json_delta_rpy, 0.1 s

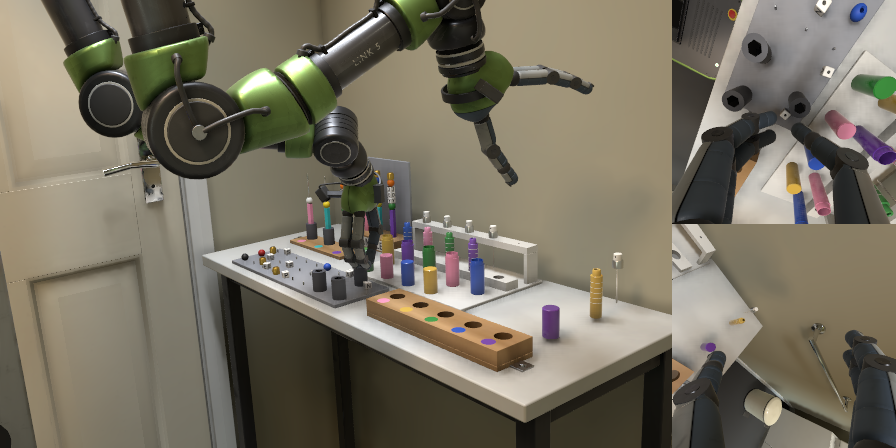R 578 -349 300, 78 -24 -58, 47 -39 79, 126, tips 0 -75 146, 12 74 147, -12 74 147. L 527 -7 65, 0 0 -100, 91 41 0, 16, tips 0 17 146, 12 -16 147, -12 -16 147. Base. Camera -174 -952 416, 55 80 -24, 81 -58 -7

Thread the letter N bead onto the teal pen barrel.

{"left": {"position": {"x": 0.4, "y": -0.3, "z": -8.9}}}
